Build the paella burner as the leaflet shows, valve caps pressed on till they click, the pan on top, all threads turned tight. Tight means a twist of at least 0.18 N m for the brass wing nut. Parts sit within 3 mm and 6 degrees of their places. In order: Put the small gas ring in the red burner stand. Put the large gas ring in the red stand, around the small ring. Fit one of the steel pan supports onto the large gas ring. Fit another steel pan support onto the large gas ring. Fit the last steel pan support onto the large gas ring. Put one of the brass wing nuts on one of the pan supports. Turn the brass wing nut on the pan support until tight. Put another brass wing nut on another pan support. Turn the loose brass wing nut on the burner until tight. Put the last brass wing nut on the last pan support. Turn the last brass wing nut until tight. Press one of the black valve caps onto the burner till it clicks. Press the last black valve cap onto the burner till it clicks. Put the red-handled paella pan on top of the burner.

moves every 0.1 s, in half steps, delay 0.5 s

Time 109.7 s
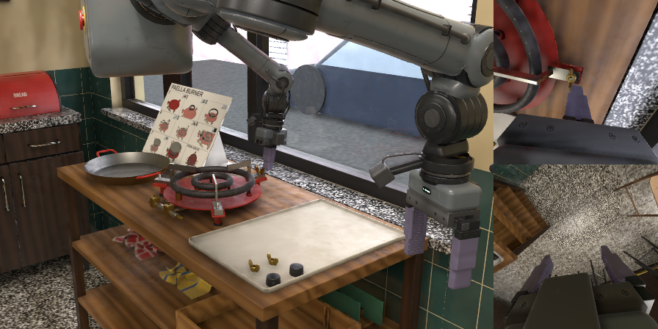C517 R564591429500600500529500404094e506496394 L516637685489599492578514560000e473520664

L474500541
L487500547
L511500540
L524500533
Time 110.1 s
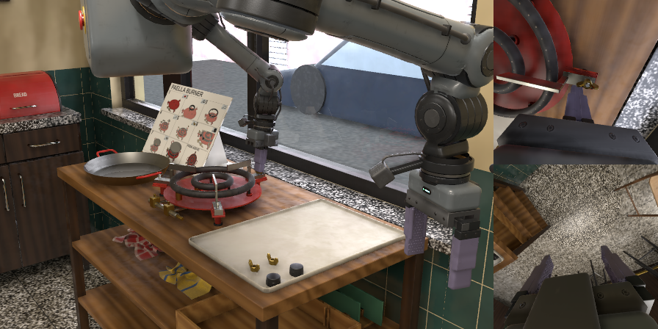C517 R564591429500600500529500404094e506496394 L509638683489599492579514560000e466519667

L537500521
L543500505
L544500485e537502481
L539500472
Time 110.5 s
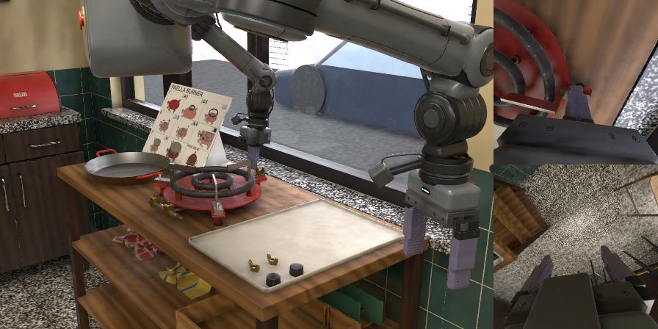C517 R564591429500600500529500404094e506496394 L504638692489599491578514561000e464519668

L528500461
L513500453
L492500460
L479500466
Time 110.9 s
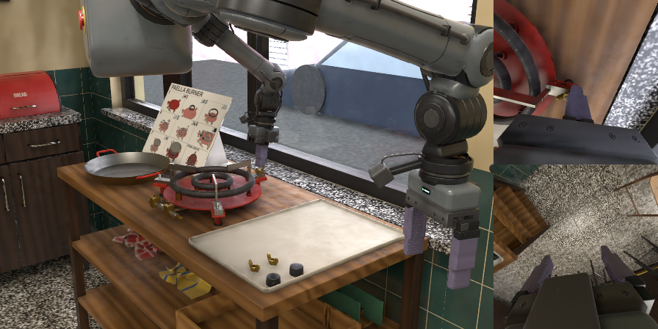C517 R564591429500600500529500404094e506497394 L513638694488599491578514561000e475523662

L465500476
L456502490
L457502511
L460502526
